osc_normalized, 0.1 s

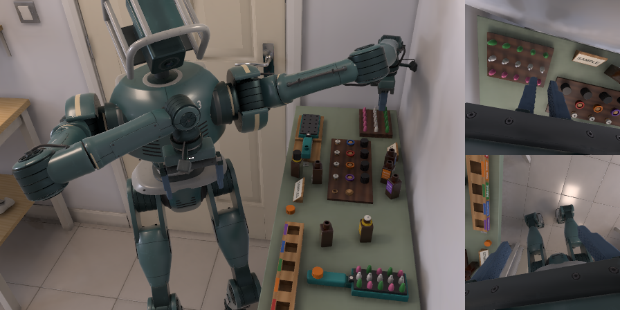R 288 20 242, 0 0 -100, 0 -100 0, 110. L -58 690 122, 0 1 -100, 91 -42 -1, 19. Base. Camera 1097 -27 952, -78 14 -61, 23 97 -7

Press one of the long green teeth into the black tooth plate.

[0.000, 0.000, 0.000, 0.000, 0.000, 0.000, -1.00, 0.007, 0.016, -0.024, 0.000, 0.000, 0.000, 0.65, 0.000, 0.000, 0.000]
